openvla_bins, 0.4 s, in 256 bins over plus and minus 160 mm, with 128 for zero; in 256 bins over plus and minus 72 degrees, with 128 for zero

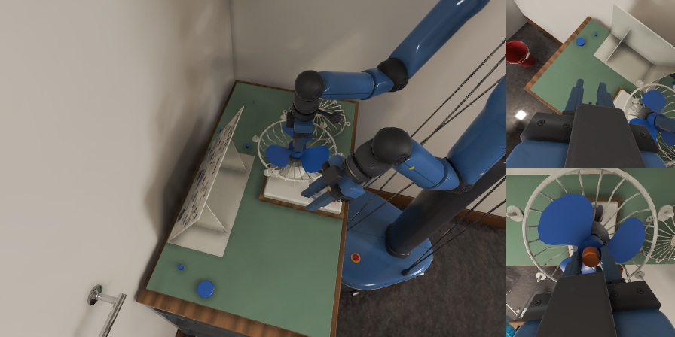R 141 -83 966, 0 57 82, 8 -82 57, 39. L 139 76 748, -63 55 55, -21 -81 55, 28. Base. Camera 1806, 0 -57 -82

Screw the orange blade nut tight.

128 128 129 128 76 52 105 128 128 128 128 128 128 75 128 128 128
